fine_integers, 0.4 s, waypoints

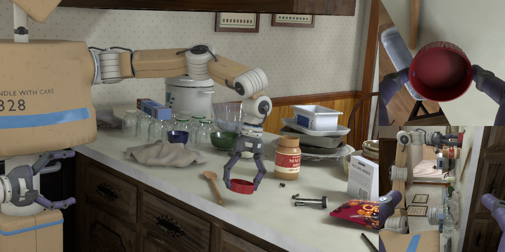R 370 -31 148, 0 100 0, 0 0 -100, 100, tips 0 -58 146, 0 58 147. L 445 481 60, -1 -15 -99, 34 93 -15, 66, tips 0 41 146, 0 -42 146. Camera 1432 -561 527, -75 63 -21, 64 77 4
37039,-3143,14783,-15684,-27,3,9980,0,-5830,14603,0,5810,14679,44481,48060,5998,5395,30649,-2364,6620,0,4071,14604,0,-4209,14650

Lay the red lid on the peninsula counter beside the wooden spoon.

37079,-3191,14748,-15740,-50,-76,10003,0,-5834,14603,0,5798,14686,45436,52327,3929,8178,30273,-29,5166,0,2281,14305,0,-1445,14148
